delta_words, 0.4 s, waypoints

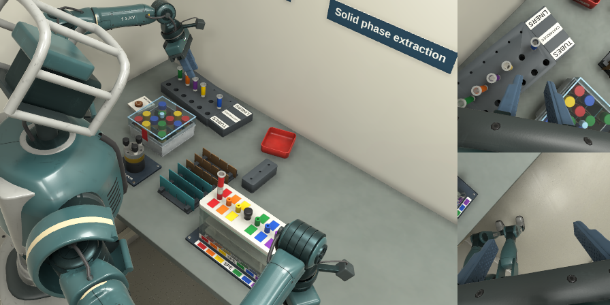R 155 912 552, 0 100 0, 32 0 -95, 110. L -56 1020 1460, 42 91 -6, -16 1 -99, 32. Base. Camera 1188, 4 68 73, 100 -6 0

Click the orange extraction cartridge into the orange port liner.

R right 0 L left 16 down 30 away 92 tipnear 1 ccw 6 tipright 2 B500500500
